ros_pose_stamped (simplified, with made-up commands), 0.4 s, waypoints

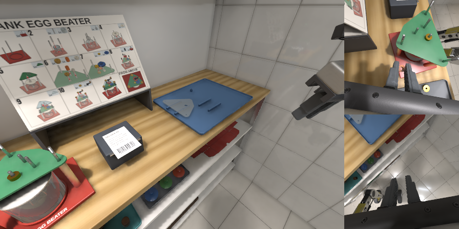R 376 -298 228, 33 6 -94, 18 -98 0, 18. L 322 442 165, 19 -52 -83, -94 -33 -1, 13. Base. Camera 127 -2 417, 80 -2 -60, -2 -100 0
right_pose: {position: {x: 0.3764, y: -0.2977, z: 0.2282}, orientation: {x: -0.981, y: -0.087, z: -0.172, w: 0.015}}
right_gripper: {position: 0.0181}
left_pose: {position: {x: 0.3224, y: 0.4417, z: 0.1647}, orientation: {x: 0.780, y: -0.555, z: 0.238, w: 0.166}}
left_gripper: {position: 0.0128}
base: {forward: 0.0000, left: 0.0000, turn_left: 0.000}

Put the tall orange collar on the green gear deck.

right_pose: {position: {x: 0.3765, y: -0.2977, z: 0.2285}, orientation: {x: -0.981, y: -0.086, z: -0.172, w: 0.015}}
left_pose: {position: {x: 0.3306, y: 0.3649, z: 0.1945}, orientation: {x: 0.746, y: -0.599, z: 0.226, w: 0.182}}
left_gripper: {position: 0.0000}
base: {forward: -0.0003, left: 0.0000, turn_left: 0.000}
